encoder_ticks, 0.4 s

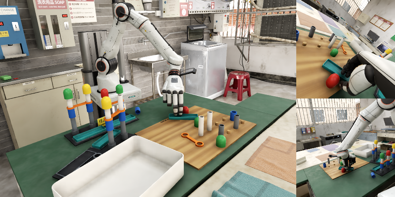R joints -37 22 117 -81 58 109, 584 189 856, 12 -10 -99, 77 -62 16, 22, tips 21 45 177, 34 87 178, 9 88 178, -14 57 94, -30 55 84. Torso joints 478. Base. Camera 1417 -451 1317, -82 46 -34, 50 86 -6
1632,2302,3380,1124,2710,3290,22,21,45,177,34,87,178,9,88,178,-14,57,94,-30,55,84,478,0,0,2048

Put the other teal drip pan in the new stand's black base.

1631,2309,3383,1117,2705,3304,20,22,46,177,35,87,178,9,87,178,-14,57,93,-30,55,84,478,0,0,2048
